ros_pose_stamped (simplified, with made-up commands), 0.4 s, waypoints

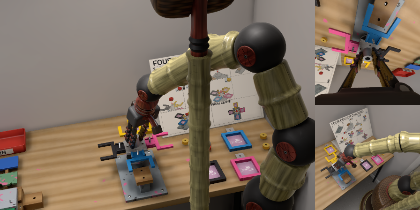R 443 321 132, 37 20 -91, -48 88 0, 29. Camera -799 341 1059, 84 -7 -54, -11 -99 -5
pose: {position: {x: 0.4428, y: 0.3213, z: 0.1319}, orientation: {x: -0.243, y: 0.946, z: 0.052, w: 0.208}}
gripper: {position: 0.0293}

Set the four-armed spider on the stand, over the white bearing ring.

pose: {position: {x: 0.4423, y: 0.3211, z: 0.1226}, orientation: {x: -0.243, y: 0.946, z: 0.052, w: 0.208}}
gripper: {position: 0.0202}
